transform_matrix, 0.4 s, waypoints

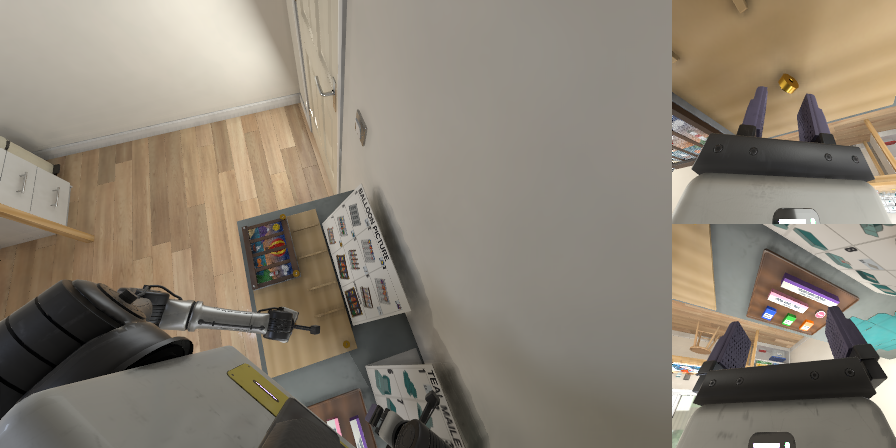R 74 -210 1077, -20 7 -98, -7 -100 -6, 94. L 103 157 881, 0 0 -100, -97 -25 0, 40. Base. Camera 207 31 1797, 30 20 -93, 56 -83 0
right matrix: 0.977 -0.068 -0.205 0.074 -0.054 -0.996 0.072 -0.210 -0.209 -0.059 -0.976 1.077; gripper: 0.094
left matrix: 0.247 -0.969 -0.002 0.103 -0.969 -0.247 0.000 0.157 0.000 0.002 -1.000 0.881; gripper: 0.040
base: 0.000 0.000 0.000

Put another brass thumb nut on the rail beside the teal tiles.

right matrix: 0.977 -0.068 -0.204 0.074 -0.054 -0.996 0.072 -0.210 -0.208 -0.059 -0.976 1.077
left matrix: 0.894 -0.448 -0.002 0.101 -0.448 -0.894 -0.003 0.151 0.000 0.004 -1.000 0.881
